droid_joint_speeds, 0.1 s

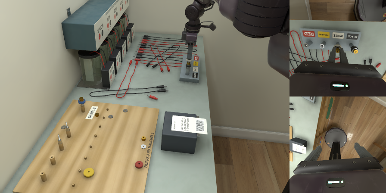R joints 158 23 -122 137 -43 41 -157, 300 -69 322, 0 0 -100, 0 -100 0, 110. L joints 93 1 -128 48 -62 27 22, 616 84 93, -1 0 -100, -86 50 0, 12. Torso joints 826. Base. Camera -377 631 635, 78 -25 -58, -30 -95 1

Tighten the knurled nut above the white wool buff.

[0.12, 0.07, 0.05, -0.04, -0.04, 0.19, -0.03, 0.00, 0.13, -0.01, -0.06, 0.07, -0.05, 0.11, -2.09, 1.00, -0.053, 0.000, 0.000, 0.00]
